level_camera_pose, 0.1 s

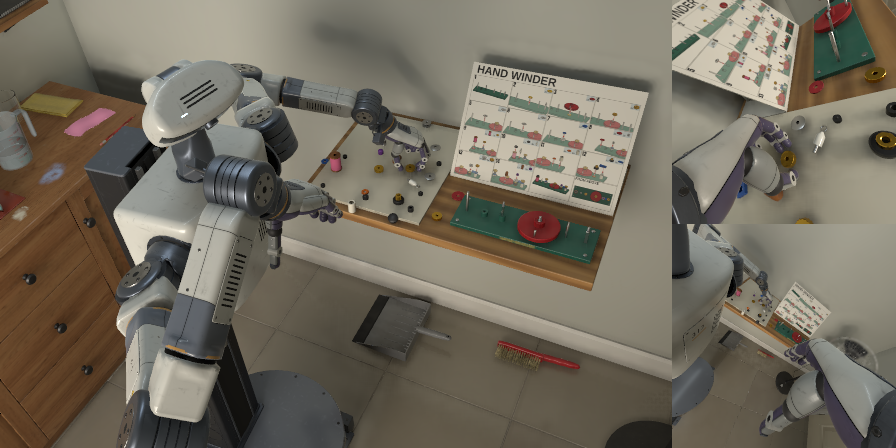R -127 728 722, -1 100 0, 53 0 85, 96, tips 15 -12 123, 21 106 124, 4 106 125, -13 107 122, -28 104 102. L 96 1161 1392, 0 100 1, -100 0 -5, 34, tips 15 -22 124, 24 -71 126, 6 -71 125, -10 -40 66, -21 -39 59. Base. Camera 1186, -6 70 71, 100 9 0
R468682431499600500553500585096t500500500i500500500m500500500r500500500l500500500 L524790598500600501400500495034t500500500i500500500m500500500r500500500l500500500 B500500500

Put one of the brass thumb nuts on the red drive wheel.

L524791598500600501400500495034t500499500
